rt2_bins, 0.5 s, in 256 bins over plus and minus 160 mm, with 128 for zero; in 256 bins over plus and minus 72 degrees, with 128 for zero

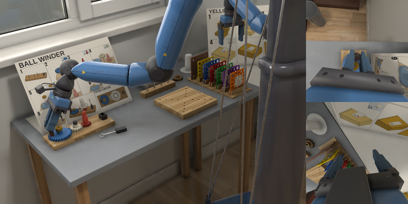R 549 -178 164, 0 0 -100, 0 -100 0, 94. L 269 720 76, -7 50 -87, 99 16 1, 20. Base. Camera -1037 717 776, 85 -26 -45, -33 -94 -7

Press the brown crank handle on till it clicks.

0 128 128 128 128 128 128 0 129 128 120 128 128 128 255 128 128 128
